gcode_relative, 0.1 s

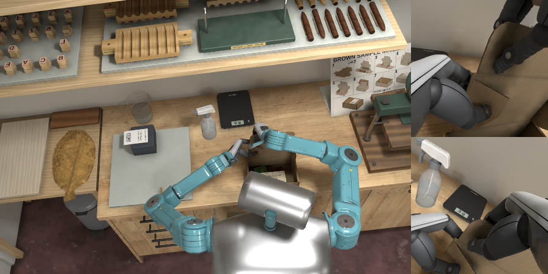R 492 7 227, 5 21 -98, 100 5 6, 0, tips 15 41 124, 19 53 125, 5 53 125. L 486 5 155, 4 -86 -50, -100 -4 0, 9, tips 14 -38 122, 21 -61 124, 4 -63 124. Base. Camera -391 107 1676, 53 6 -84, -1 -100 -8

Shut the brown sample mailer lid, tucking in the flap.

T2 G91 G1 X0.0 Y0.0 Z0.0 A0.0 B0.0 C0.0 S0.0
T2 M100 (thumb) 0.3 -2.2 -0.3
T2 M100 (index) 0.0 1.9 -1.1
T2 M100 (middle) 0.0 2.2 -0.2
